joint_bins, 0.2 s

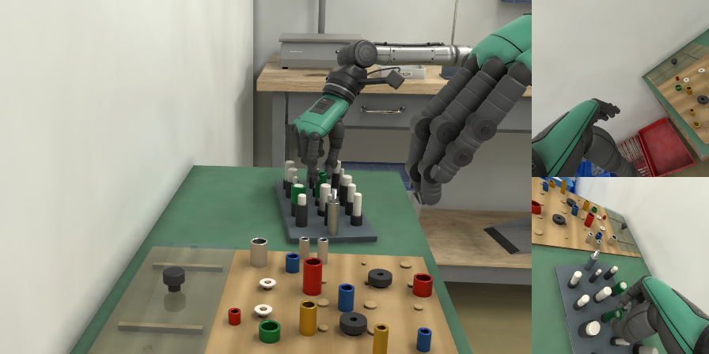R joints 118 84 -103 104 106 -59 -26, 516 -347 891, -2 -3 -100, 74 68 -3, 7, tips 16 31 124, 16 61 125, 6 45 63, -10 42 56, -22 42 51. L joints 108 79 -52 122 88 -99 41, 440 295 1094, 0 1 -100, -100 1 0, 96, tips 15 12 123, 21 -106 124, 4 -106 125, -13 -107 122, -28 -104 102. Torso joints 161. Base. Camera 603 702 1227, 1 -95 -31, -100 -1 1

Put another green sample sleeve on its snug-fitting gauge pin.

126 128 127 129 127 130 128 0 128 128 128 128 128 128 128 128 128 128 128 128 128 128 128 128 128 128 128 128 128 128 255 128 128 128 128 128 128 128 128 128 128 128 128 128 128 128 128 128 128 128
